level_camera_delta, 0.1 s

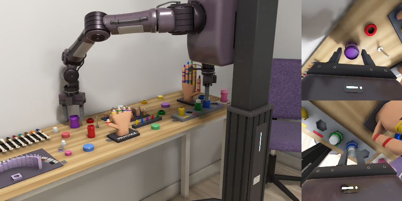R 284 531 1655, 0 100 0, 15 0 99, 25. L -360 561 1445, 0 100 0, 99 0 -14, 63. Base. Camera 1364, 0 31 95, 100 1 0

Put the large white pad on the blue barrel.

R500500500500500500510 L500500500500500500500 B500500500
